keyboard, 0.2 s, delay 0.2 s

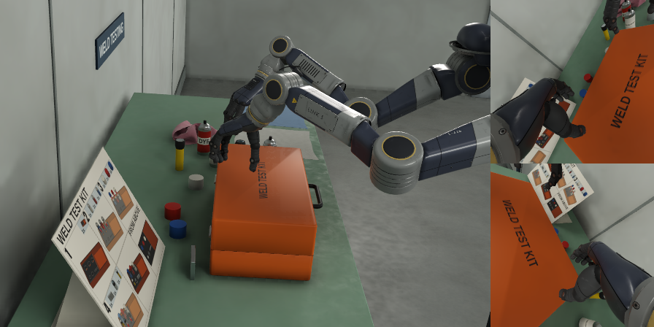R 49 608 1643, 0 100 0, -82 0 -58, 70, tips 15 4 124, 21 89 125, 4 90 126, -12 90 122, -27 91 109. L 23 587 1358, 0 100 0, 82 0 -57, 70, tips 15 -4 124, 21 -89 126, 4 -89 125, -12 -90 122, -27 -91 109. Base. Camera 837, 3 40 92, 100 -7 0

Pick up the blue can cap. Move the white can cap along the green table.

R> d1 r1 s2 L> d1 r1 s2 B 19 -10 -0.1
